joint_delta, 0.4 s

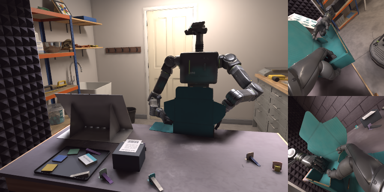R joints 13 24 -20 87 112 -33 -5, 502 -85 974, 6 99 -13, 99 -4 13, 79, tips 23 9 123, 21 106 124, 7 100 126, -10 41 66, -21 39 59. L joints 51 27 -48 73 83 -79 -61, 504 114 927, 0 0 -100, 0 100 0, 27, tips 16 -30 123, 21 -72 126, 4 -73 125, -12 -73 121, -28 -69 110. Torso joints 390. Base. Camera 1679 75 1414, -92 -30 -24, -30 95 -4

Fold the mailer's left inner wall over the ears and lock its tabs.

R500498501499498499501507t493497500i500500500m497512497l500500500 L500500500499500499500482t501492498i500509498m500505499r500502500l500501500 B500500500
